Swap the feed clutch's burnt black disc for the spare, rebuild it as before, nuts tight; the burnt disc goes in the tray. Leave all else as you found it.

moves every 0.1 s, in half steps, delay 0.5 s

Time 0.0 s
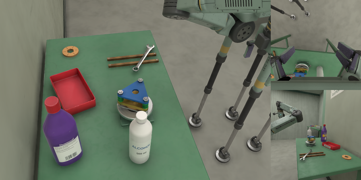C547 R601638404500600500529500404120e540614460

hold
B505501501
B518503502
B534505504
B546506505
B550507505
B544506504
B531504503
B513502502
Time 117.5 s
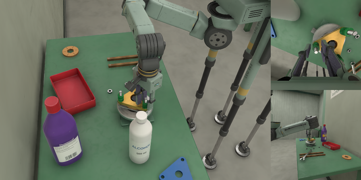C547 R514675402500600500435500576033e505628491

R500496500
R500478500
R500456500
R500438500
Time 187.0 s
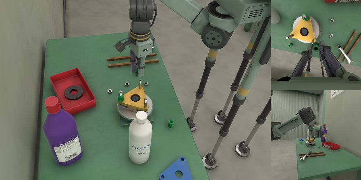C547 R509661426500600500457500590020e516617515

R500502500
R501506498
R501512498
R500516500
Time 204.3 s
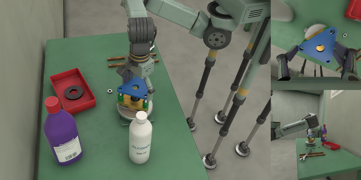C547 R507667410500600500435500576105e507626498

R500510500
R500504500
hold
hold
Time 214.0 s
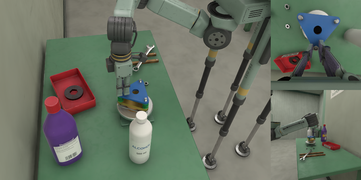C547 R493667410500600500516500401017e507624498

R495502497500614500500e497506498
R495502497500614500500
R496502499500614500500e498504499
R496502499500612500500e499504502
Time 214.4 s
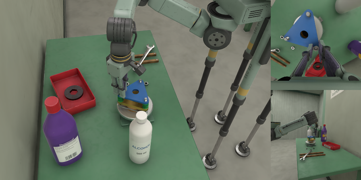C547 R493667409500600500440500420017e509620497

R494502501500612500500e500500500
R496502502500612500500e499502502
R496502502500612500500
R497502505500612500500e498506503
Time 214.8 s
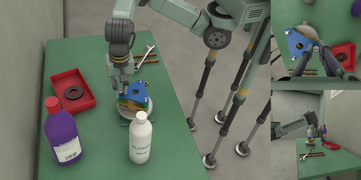C547 R492667408500600500400500490017e509620496

R497502505500614500500
R499502504500614500500e499504504
R499502504502616501500e501502503
R501502506500612500500e498508503
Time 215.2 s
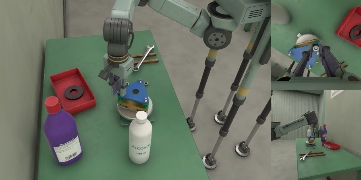C547 R491667409500600500424500565017e509620496

R501502506500612500500e499502504
R502502504500612500500e502496504
R504502505500614500500e501500503
R505502503501610498500
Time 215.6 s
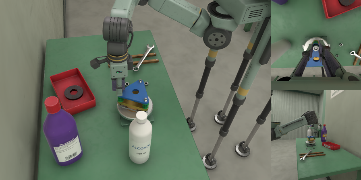C547 R490667410500600500496500600017e509619497

R503502502501596498500
R503502502500576500500e509480501
R502502501500544500500
hold
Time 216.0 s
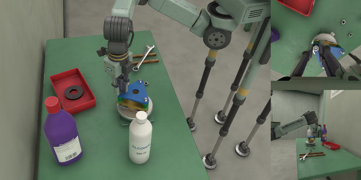C547 R491668411500600500570501572017e509620498

hold
hold
R500502500500494500510
R500502500500484500500
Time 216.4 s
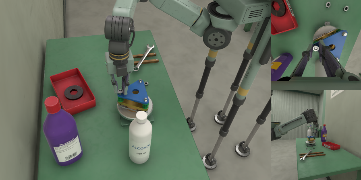C547 R491668411500600500599500517017e511617499

R498502499500466500500
R497500498500446500500
R497498498500422500500
R497498498500400500500
R495500497500392500500
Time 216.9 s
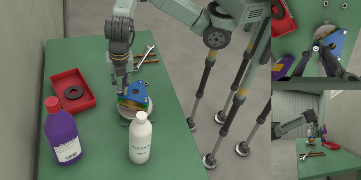C547 R491668411500600500599500515017e511616499

R498500496500388500500
R498500496500390500500e485534490
R499500494500392500500
R499500494500390500500e494512491
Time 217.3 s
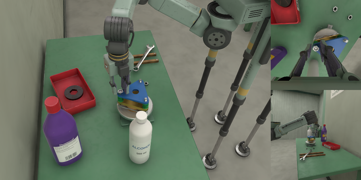C547 R491668411500600500586500551027e509620499

R501500496499390502500e501498496
R502500497499390502500
R503500495500390500500e499502497
R503500495500392500500e501494496
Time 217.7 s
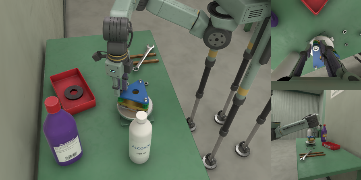C547 R490668410500600500525500597027e506627497

R505500496500392500500
R506500499500388500500e498504499
R506500499500390500500e502496501
R504498501500392500500
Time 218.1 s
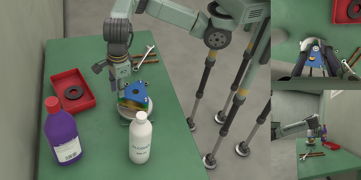C547 R490668409500600500447500585027e505629496

R504500501500390500500e502496504
R504502501500390500500
R505500503500390500500e499504502
R504500505500388500500e503494507
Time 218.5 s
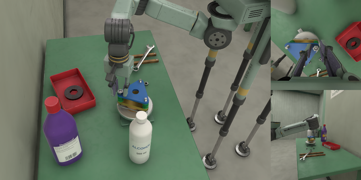C547 R491668408500600500402500522027e505629495

R501500506500390500500
R501498506500390500500e502496504
R501502506501388498500e502496504
R501500506500390500500
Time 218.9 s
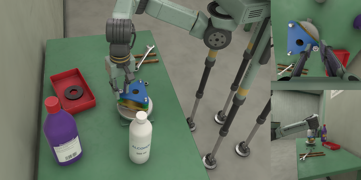C547 R492668408500600500415500447027e505629495

R499500504500394500500e503496507
R498500503500410500500
R498498503500428500500e501500503
R499500502500456500500
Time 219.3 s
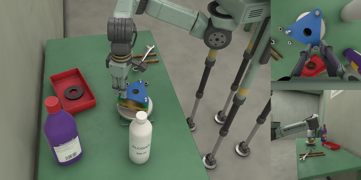C547 R493668409500600500479500402027e505629496

hold
hold
hold
R500500500500506500485
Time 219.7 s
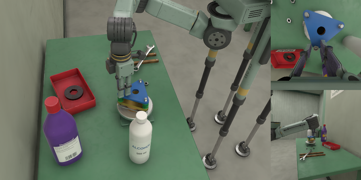C547 R493667410500600500551500414027e506628497

R501500498500516500500
R501500498500534500500
R501500498500554500500
R502500497500578500500
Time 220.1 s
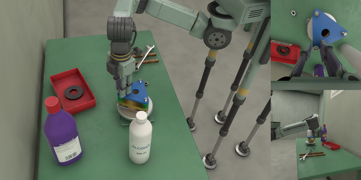C547 R493667411500600500566500425027e505629497

R501500496500598500500
R501500496500606500500
R499498494500610500500
R499498494500610500500e509478497
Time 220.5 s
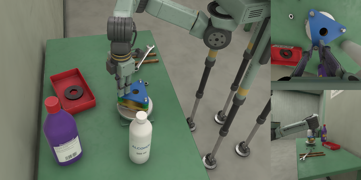C547 R493667410500600500552500415018e506628497

R498498496500612500500e503490495
R498498496500608500500e502492497
R495498497500610500500e498502496
R495498497500612500500
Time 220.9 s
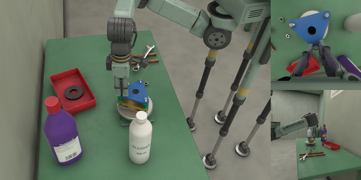C547 R493668410500600500485500401017e508623497

R496498499500610500500e499502497
R496498499500612500500e499500497
R494496501500610500500e498502499
R496496502502610501500e500498500
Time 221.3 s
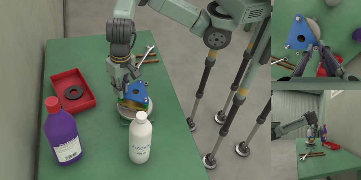C547 R492668409500600500419500442017e509620497

R496496502502612501500e502496501
R498496503500610500500e500500500
R498496503500610500500
R499496504500608500500e501502503
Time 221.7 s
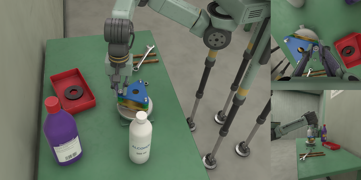C547 R491668408500600500401500517017e509620496

R499496504502608501500e501502503
R499496504500610500500e496508502
R501496506500610500500e501498503
R502496504500610500500e501500503
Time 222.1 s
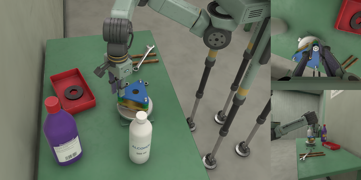C547 R491668409500600500444500583017e509620497

R502496504500610500500e502498504
R505496503500610500500
R505496503500610500500e512476503
R504496501500594500500e502498501
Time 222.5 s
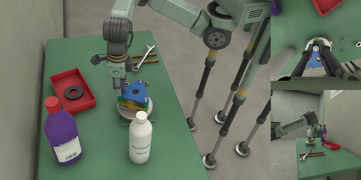C547 R490668410500600500520500598017e509620497

R504496501500570500500
R503496499500540500500
hold
R500496500
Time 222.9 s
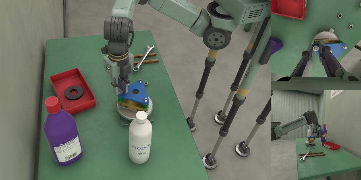C547 R491668411500600500584500554017e510619499

hold
hold
hold
R500494500
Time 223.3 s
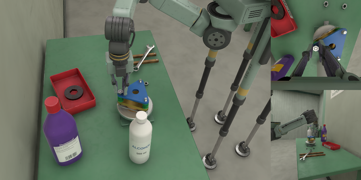C547 R491668411500600500599500514017e510617499

R500492500
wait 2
R500492500500494500510
R500492500500486500500e494510498
R498496499500468500500
R498504499500446500500
R498504499500422500500
R497502498500402500500
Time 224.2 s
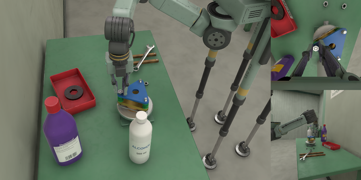C547 R491668411500600500599500514017e510617499

R495500497500392500500
R497500498500392500500
R499500494500388500500e485538490
R499502494500388500500e492518490
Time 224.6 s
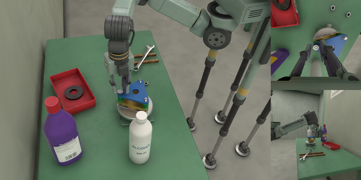C547 R491667411500600500591500542027e509620498

R499502494500390500500e499500494
R501500496500390500500
R502500497500390500500e498504496
R503502495500390500500e501496496
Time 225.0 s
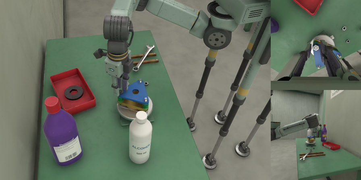C547 R490667410500600500535500594027e506626497

R505500496500390500500
R505500496500388500500e501494498
R504502498500390500500
R504500501500388500500e500500500
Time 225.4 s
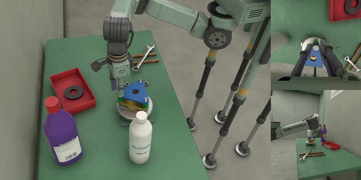C547 R490667409500600500457500590027e505629496

R504502501500390500500e503494502
R504500501500390500500
R506498502500388500500e498504499
R505500503500388500500e502496504
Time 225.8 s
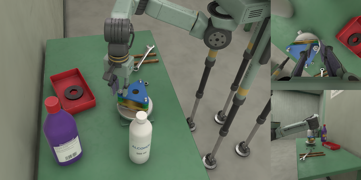C547 R491667408500600500405500532027e505629495

R502500504500392500500
R502500504500392500500e501500506
R502500504500390500500e501496506
R501500506500390500500
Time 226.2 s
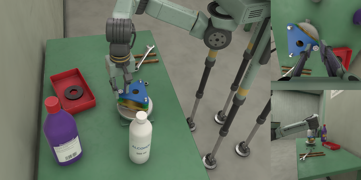C547 R492667408500600500411500454027e505629495

R498500506501390498500e502496504
R498502506501390498500
R499498504500406500500e499506504
R499500502500430500500e501500503
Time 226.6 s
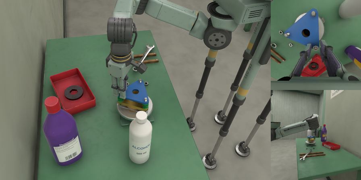C547 R493667409500600500471500404027e505629496

R497500501500458500500
hold
hold
R500500500
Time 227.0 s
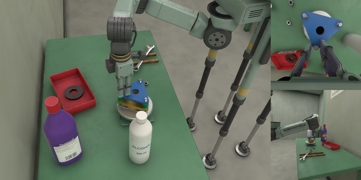C547 R493667410500600500546500411027e505629497

hold
hold
R500502500
R500504500
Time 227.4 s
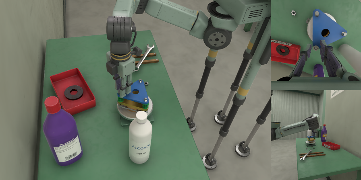C547 R493667411500600500567500426027e505629497

hold
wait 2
R500500500500506500485
R501500498500514500500
R501500498500532500500
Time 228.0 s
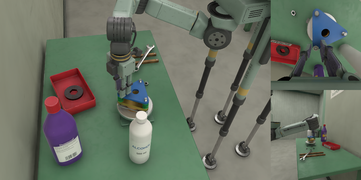C547 R493668411500600500567500425027e505629497

R501500498500552500500
R502500497500578500500
R502500497500600500500e513464502
R502500494500608500500
R501500496500610500500
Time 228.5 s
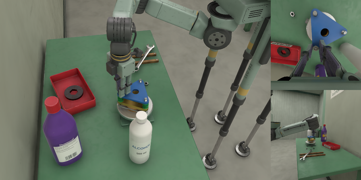C547 R493668410500600500561500421018e505629497

R499500494500610500500e503490495
R499500494500612500500
R498500496500612500500e499502494
R498500496500610500500e498504496
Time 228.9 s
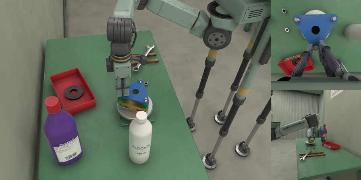C547 R493668410500600500506500400017e507624497

R497500498500610500500e499500497
R497500498500610500500e498502496
R496500499500610500500
R496500499500608500500e497504498
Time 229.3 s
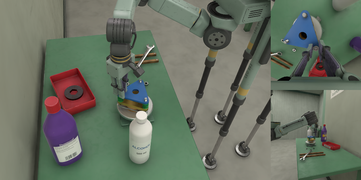C547 R493668409500600500433500426017e509620497

R496500502500610500500e498502499
R496500502500610500500e503494499
R496500502500612500500e502500501
R498500503500610500500e499502502
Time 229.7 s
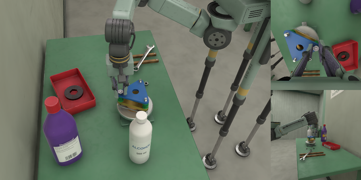C547 R492668408500600500400500498017e508620496

R498500503500612500500e496508502
R499500504500610500500
R499500504500612500500e499504502
R501500506500610500500e501502503
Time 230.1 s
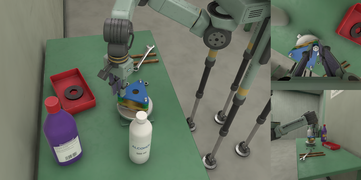C547 R491668409500600500428500569017e509620497

R502500504500610500500e499504504
R502500504500610500500e501500503
R505500503500610500500
R505500503500608500500
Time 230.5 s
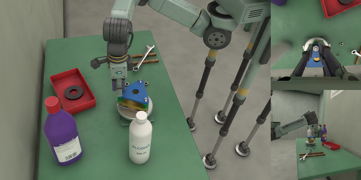C547 R490668410500600500499500600017e509620497

R503500502500592500500e506488502
R503500502500572500500e494510501
R502500501500540500500
R502500501500516500500
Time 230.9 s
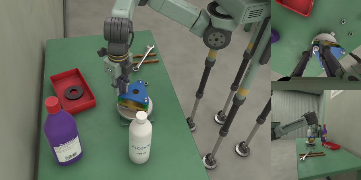C547 R491668411500600500571500570017e509620498

hold
R500500500
R500500500500498500510
R500500500500494500500
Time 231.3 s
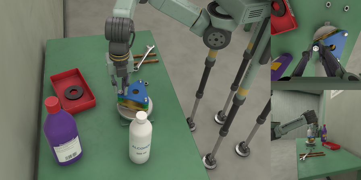C547 R491668411500600500598500517017e510618499

R500500500500486500500
R498500499500466500500
R498500499500444500500
R497500498500420500500
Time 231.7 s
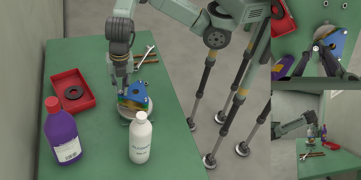C547 R491668411500600500599500514017e510618499

R495500497500400500500
R495500497501388498500e484538489
R496500495500386500500
R499500494500386500500
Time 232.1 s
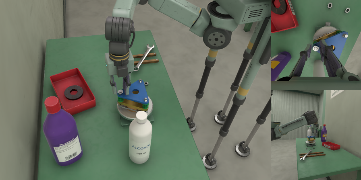C547 R491668411500600500595500532027e509619499

R501500496500388500500e495512494
R501500496500388500500e499500494
R501500496500390500500
R501500496500404500500e501498498
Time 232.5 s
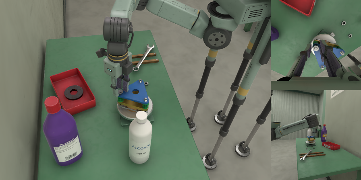C547 R490668410500600500550500586027e507625498

R502500497500424500500e504488501
R501500498500456500500
hold
hold
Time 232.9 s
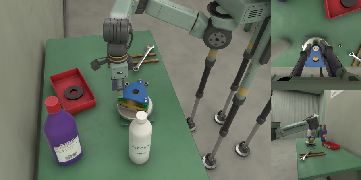C547 R491668409500600500472500596027e505629496

hold
R500500500500506500485
R500500500500512500500
R499500502500528500500
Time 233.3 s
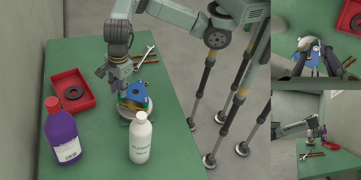C547 R491668409500600500433500574027e505628495

R499500502499546502500
R501500503500568500500
R499500504500584500500
R499500504500592500500
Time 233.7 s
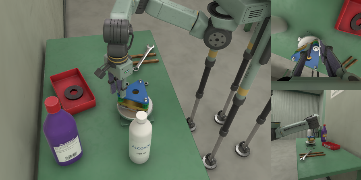C547 R491668409500600500435500576025e505628495

R499500504500594500500
R502500504500594500500e508482506
R502500504500592500500e501500503
R502500504500580500500
